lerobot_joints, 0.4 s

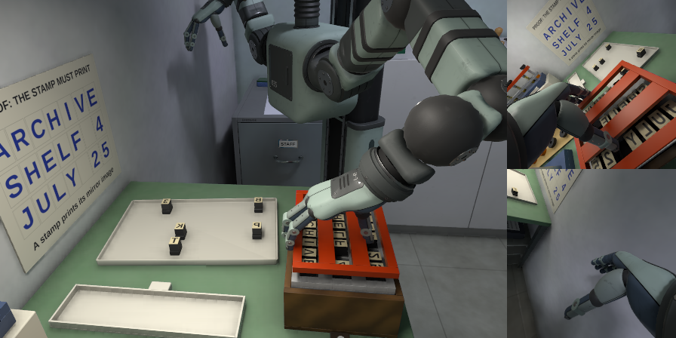R joints 170 42 89 142 80 -41 14, 282 -138 251, 0 0 -100, 100 0 0, 81, tips 13 -10 103, 18 89 104, 3 90 105, -11 90 102. L joints 165 49 -68 72 -71 -56 -40, 320 565 108, -7 -16 -99, -87 50 -2, 81, tips 13 12 103, 17 -90 104, 3 -91 103, -11 -90 102. Torso joints 607. Base. Camera 547 906 425, -30 -83 -47, -93 37 -5
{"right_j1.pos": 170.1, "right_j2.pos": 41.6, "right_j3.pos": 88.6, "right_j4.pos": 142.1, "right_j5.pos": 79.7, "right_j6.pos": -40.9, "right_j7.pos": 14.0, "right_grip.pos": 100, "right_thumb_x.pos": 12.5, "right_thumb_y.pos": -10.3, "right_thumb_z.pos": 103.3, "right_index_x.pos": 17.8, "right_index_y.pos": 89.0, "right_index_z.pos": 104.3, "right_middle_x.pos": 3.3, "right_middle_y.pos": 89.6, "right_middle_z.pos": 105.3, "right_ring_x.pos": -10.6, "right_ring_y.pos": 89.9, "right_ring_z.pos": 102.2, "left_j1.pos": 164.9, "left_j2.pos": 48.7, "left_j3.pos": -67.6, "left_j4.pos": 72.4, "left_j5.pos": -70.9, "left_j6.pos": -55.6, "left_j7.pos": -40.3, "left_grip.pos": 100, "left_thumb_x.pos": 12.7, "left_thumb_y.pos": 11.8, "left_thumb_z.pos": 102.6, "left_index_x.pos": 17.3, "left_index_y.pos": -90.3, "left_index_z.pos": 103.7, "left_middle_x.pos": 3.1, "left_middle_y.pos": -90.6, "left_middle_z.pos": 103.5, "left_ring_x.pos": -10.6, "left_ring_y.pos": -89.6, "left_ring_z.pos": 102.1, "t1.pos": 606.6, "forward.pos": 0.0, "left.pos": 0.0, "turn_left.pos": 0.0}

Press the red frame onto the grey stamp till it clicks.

{"right_j1.pos": 170.1, "right_j2.pos": 41.6, "right_j3.pos": 88.6, "right_j4.pos": 142.2, "right_j5.pos": 79.7, "right_j6.pos": -40.9, "right_j7.pos": 14.0, "right_grip.pos": 100, "right_thumb_x.pos": 12.5, "right_thumb_y.pos": -10.3, "right_thumb_z.pos": 103.3, "right_index_x.pos": 17.8, "right_index_y.pos": 89.0, "right_index_z.pos": 104.3, "right_middle_x.pos": 3.3, "right_middle_y.pos": 89.6, "right_middle_z.pos": 105.3, "right_ring_x.pos": -10.6, "right_ring_y.pos": 89.9, "right_ring_z.pos": 102.2, "left_j1.pos": 163.8, "left_j2.pos": 49.0, "left_j3.pos": -67.8, "left_j4.pos": 72.9, "left_j5.pos": -70.8, "left_j6.pos": -54.4, "left_j7.pos": -41.5, "left_grip.pos": 93, "left_thumb_x.pos": 10.7, "left_thumb_y.pos": -10.2, "left_thumb_z.pos": 105.6, "left_index_x.pos": 17.2, "left_index_y.pos": -69.3, "left_index_z.pos": 107.7, "left_middle_x.pos": 3.4, "left_middle_y.pos": -86.0, "left_middle_z.pos": 103.8, "left_ring_x.pos": -9.6, "left_ring_y.pos": -80.6, "left_ring_z.pos": 104.1, "t1.pos": 606.6, "forward.pos": -0.1, "left.pos": 0.0, "turn_left.pos": 0.0}
